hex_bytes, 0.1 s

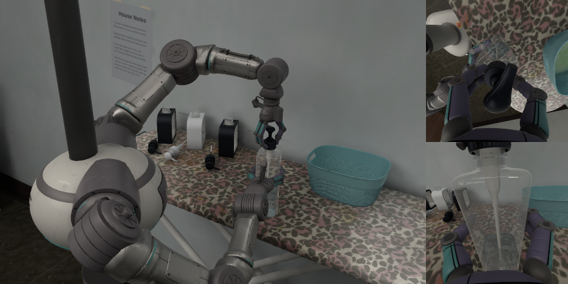R 134 534 971, 32 0 95, 95 0 -32, 51, tips 0 -32 96, 8 31 97, -8 30 97. L 133 457 972, 0 100 -1, 89 0 45, 24, tips 0 19 95, 8 -16 97, -8 -17 96. Camera 1385, 0 42 91, 100 1 0

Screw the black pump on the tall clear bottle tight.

800800800800800800919800800800800800800800800800800800800800800800E268008A685A80077384D800773840
